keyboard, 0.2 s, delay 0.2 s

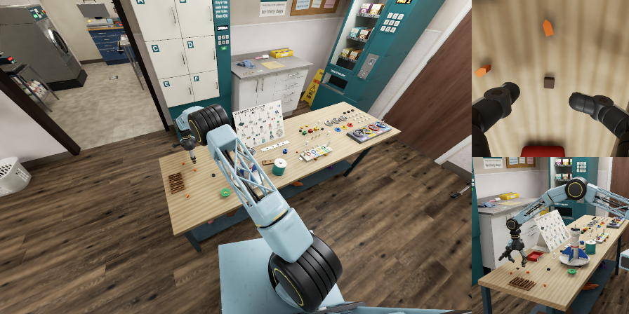R -312 828 773, 1 100 0, -40 1 92, 61, tips 0 -52 176, 30 124 157, 0 32 161, -30 124 157. Base. Camera 876, 0 74 68, 100 0 0

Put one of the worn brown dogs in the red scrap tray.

> x25 thumb 0 7 -6 middle 0 -2 0
